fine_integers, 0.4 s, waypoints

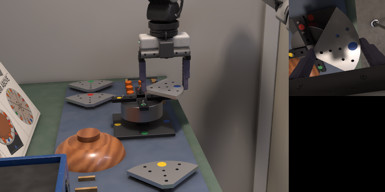R 604 -14 112, 0 1 -100, -99 -15 0, 87. Camera 589 959 446, 6 -94 -35, -100 -6 -3
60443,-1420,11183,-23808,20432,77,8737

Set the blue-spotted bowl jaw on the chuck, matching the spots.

60442,-1379,10196,-23809,20426,82,7800
